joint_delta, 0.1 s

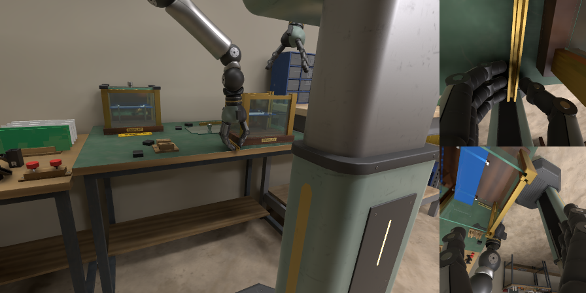R joints 123 64 -121 123 -72 26 -61, 405 -262 1089, -14 27 -95, -87 -50 -2, 126, tips 0 -76 145, 23 74 147, 0 74 147, -23 74 147. L joints 83 2 -127 98 -49 -12 -94, 370 -31 799, -2 -8 -100, -14 -99 9, 16, tips 0 18 145, 23 -17 147, 0 -16 147, -23 -16 147. Torso joints 825. Base. Camera -325 355 1027, 87 -40 -29, -41 -91 3

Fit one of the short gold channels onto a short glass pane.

Rt500500501i500500500m500500500r500500500 L499501500500502500499484t500495500i500505500m500504500r500505500 B500500500
